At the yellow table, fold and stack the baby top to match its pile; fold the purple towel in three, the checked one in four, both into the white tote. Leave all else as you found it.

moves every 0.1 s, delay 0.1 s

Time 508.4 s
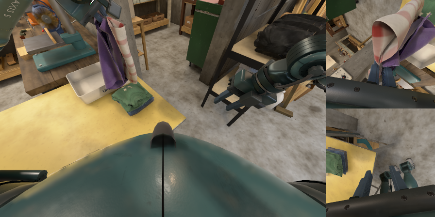C554 R550579311470593522587536467042e631542260 L452531360491564576430550449008e395534298 E500554

L488500493500498500500 B503498489
L485499491500497500500 B504497486
L482499488500496500500 B505497483
L480500487500496500500 B506497481
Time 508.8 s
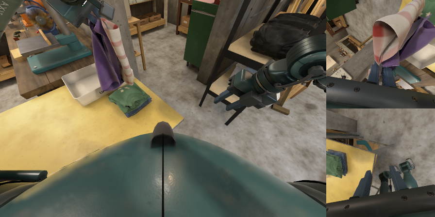C554 R550579311470593522587536467042e631542260 L448531357489564576432550447008e392534296 E500554

L478500486500496500500 B506497480
L478500485500496501500 B506497480
L480499485500496501500 B506497480
L482499487500496500500 B505497482
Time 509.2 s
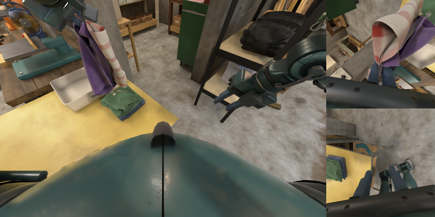C554 R550579311470593522587536467042e631542260 L438531351484564575435550443008e385535289 E500554

L485500489500497500500 B504497485
L487500490500498500500 B504498487
L491500493500498500500 B503499491
L496500497 B502499496
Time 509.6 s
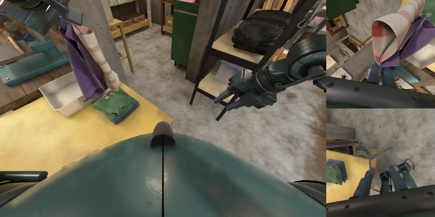C554 R550579311470593522587536467042e631542260 L431531346481564574438550440008e381535284 E500554

hold
hold
hold
L500500500
